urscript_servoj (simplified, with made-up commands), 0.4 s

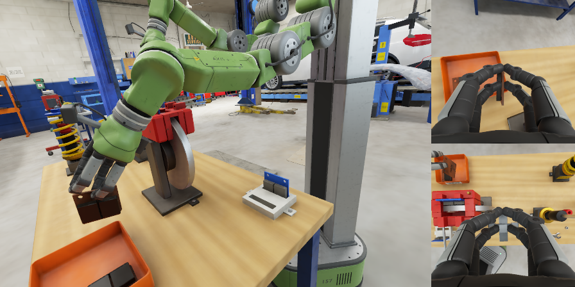R joints -31 26 57 40 141 120 -134, 615 137 349, 34 24 -91, 58 -82 0, 0, tips 19 -7 146, 18 6 146, -18 14 146, -18 -14 146. L joints 34 12 47 35 42 -67 94, 671 501 163, 68 6 -73, 34 -91 24, 0, tips 18 7 146, 18 -6 146, -18 -8 147, -18 8 147. Torso joints 736. Base. Camera 430 839 331, -2 -95 -32, -99 6 -11
right: servoj([-0.5472, 0.4516, 0.9915, 0.6954, 2.4528, 2.1011, -2.3440])
right: rq_move(255)
right: set_thumb([0.019, -0.007, 0.146])
right: set_index([0.018, 0.006, 0.146])
right: set_middle([-0.018, 0.014, 0.146])
right: set_ring([-0.018, -0.014, 0.146])
left: servoj([0.6016, 0.2152, 0.8141, 0.6173, 0.7302, -1.1715, 1.6353])
left: rq_move(255)
left: set_thumb([0.018, 0.007, 0.146])
left: set_index([0.018, -0.006, 0.146])
left: set_middle([-0.018, -0.008, 0.147])
left: set_ring([-0.018, 0.008, 0.147])
set_torso([0.736])
set_base([0.000, 0.000, 0.0000])

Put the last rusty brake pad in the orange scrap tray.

right: servoj([-0.5473, 0.4483, 0.9952, 0.6970, 2.4513, 2.1042, -2.3456])
right: set_thumb([0.019, -0.005, 0.146])
right: set_index([0.018, 0.002, 0.145])
right: set_middle([-0.018, 0.010, 0.145])
right: set_ring([-0.018, -0.010, 0.145])
left: servoj([0.5691, 0.3264, 0.6672, 0.5264, 0.6069, -0.9378, 1.7305])
left: set_thumb([0.018, 0.005, 0.145])
left: set_index([0.018, -0.002, 0.144])
left: set_middle([-0.018, -0.004, 0.145])
left: set_ring([-0.018, 0.003, 0.145])
